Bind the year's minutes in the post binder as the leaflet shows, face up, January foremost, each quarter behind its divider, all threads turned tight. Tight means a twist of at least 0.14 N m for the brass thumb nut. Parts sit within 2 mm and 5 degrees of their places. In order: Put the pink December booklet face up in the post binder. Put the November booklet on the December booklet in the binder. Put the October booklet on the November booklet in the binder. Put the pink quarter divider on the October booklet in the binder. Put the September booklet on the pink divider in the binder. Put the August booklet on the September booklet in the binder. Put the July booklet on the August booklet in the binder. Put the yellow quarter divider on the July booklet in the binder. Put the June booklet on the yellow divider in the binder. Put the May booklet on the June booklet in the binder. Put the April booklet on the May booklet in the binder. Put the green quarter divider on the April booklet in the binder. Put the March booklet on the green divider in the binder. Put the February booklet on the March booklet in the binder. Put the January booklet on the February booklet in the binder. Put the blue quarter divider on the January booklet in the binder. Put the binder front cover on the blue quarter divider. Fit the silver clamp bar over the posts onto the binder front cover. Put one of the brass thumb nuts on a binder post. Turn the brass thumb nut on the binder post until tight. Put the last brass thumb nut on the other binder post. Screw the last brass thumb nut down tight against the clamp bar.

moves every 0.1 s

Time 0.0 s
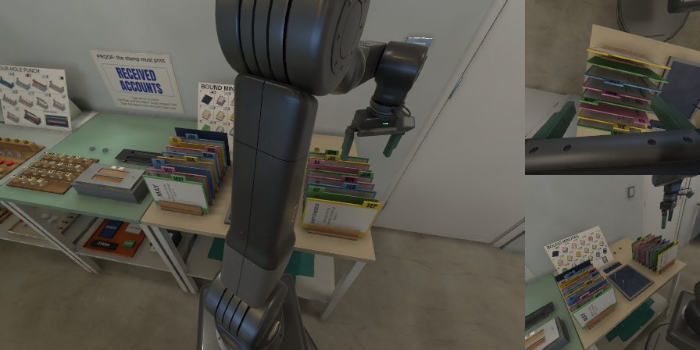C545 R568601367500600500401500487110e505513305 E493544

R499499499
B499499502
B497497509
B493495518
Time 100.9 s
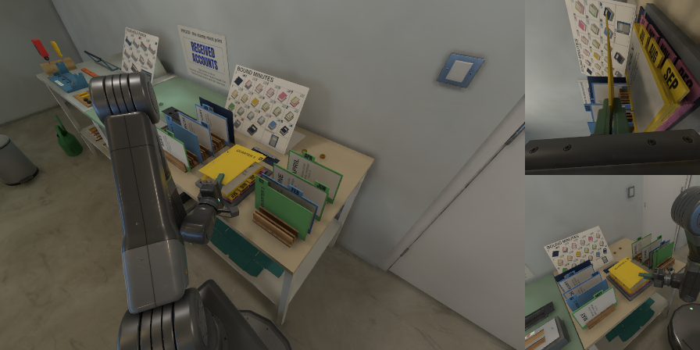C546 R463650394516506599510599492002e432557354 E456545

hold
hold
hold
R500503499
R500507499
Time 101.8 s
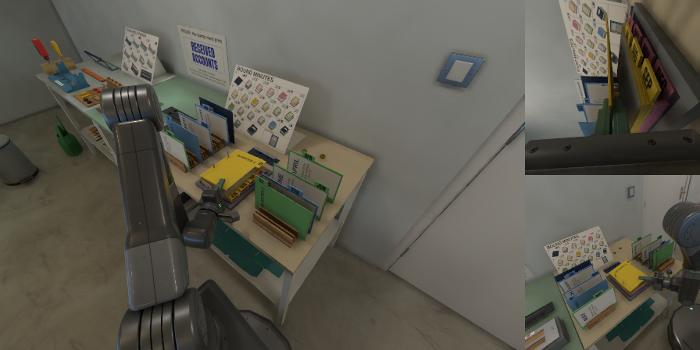C546 R463656394516506599510599492002e431565359 E456545

R500504499
hold
hold
R501499498
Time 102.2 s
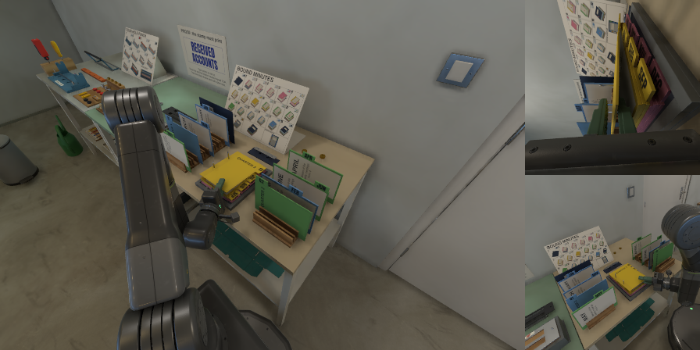C546 R462657394516506599510599492014e430566359 E456545

R501499494
R502498489
R504498480
R506498471
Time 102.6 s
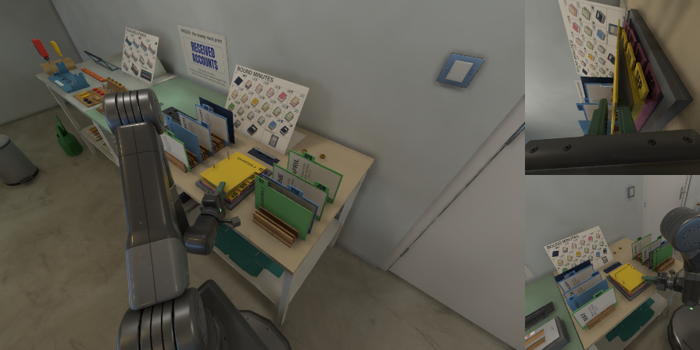C546 R464657388516506599510599492014e430568360 E456545

R507497467
R507494468
R506481475
R504465483501500499505
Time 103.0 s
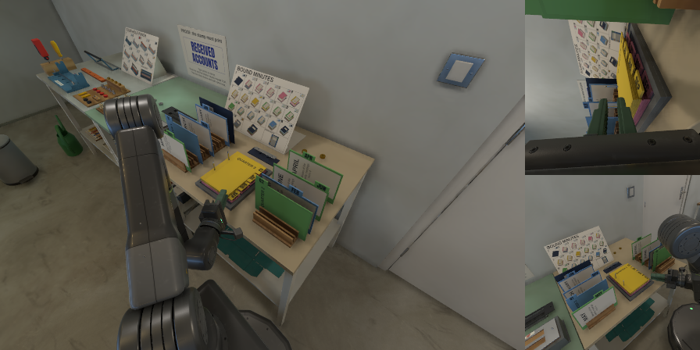C546 R466652377516506599510599492013e428572361 E456545

R502451492501498498500
R501444499500497496500
R505440504501494493500
R510439508501491490500
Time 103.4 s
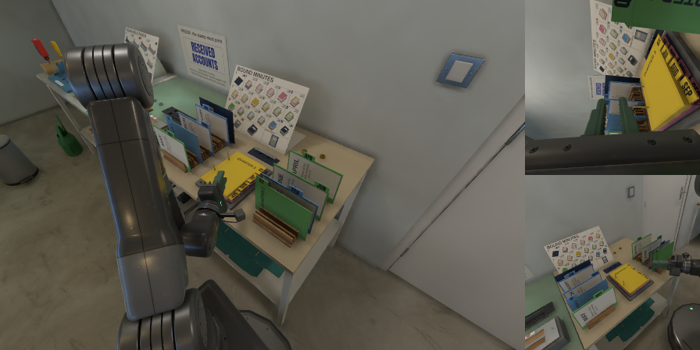C546 R467631377512505599516598493018e438541342 E456545

R516442512502489487500
R524446513502487484500
R530455513502485482500
R535470508502484481500
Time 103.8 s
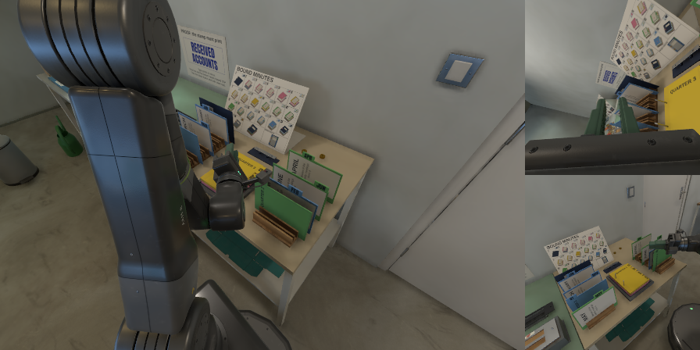C546 R477609383494501600538593501018e463518311 E456545

R536485505502485482500
R540495502502485482500
R543499500502484481500
R549500497502483480500
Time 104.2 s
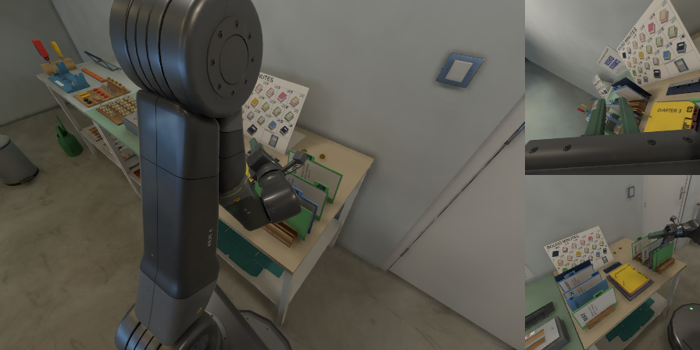C546 R496605384469504595562576517018e483519305 E456545

R556501496502480477500
R561503492502478474500
R562504487503477473500
R558504480503477472500
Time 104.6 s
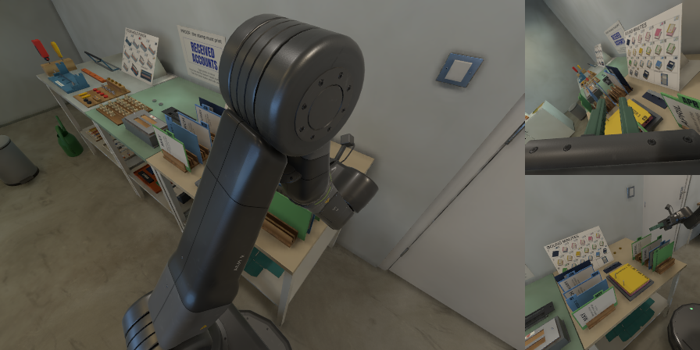C546 R522606380445517582577548542018e504525300 E456545

R553504472502477472500
R547504466502477473500
R542505463502479475500
R537512465502482478500
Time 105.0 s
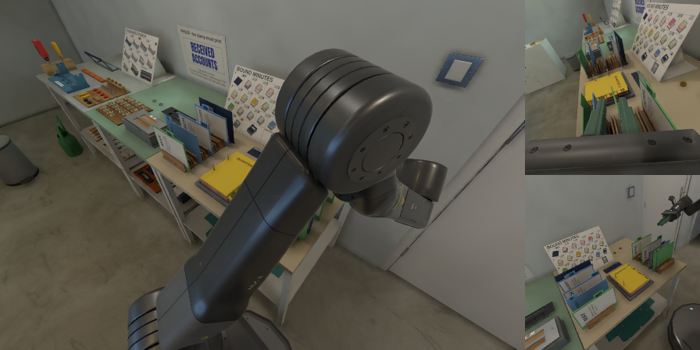C546 R542608366433539563572517567018e517531294 E456545

R531523470501485482500
R523533478501489487500
R514541487501493492500
R507544493500496495500
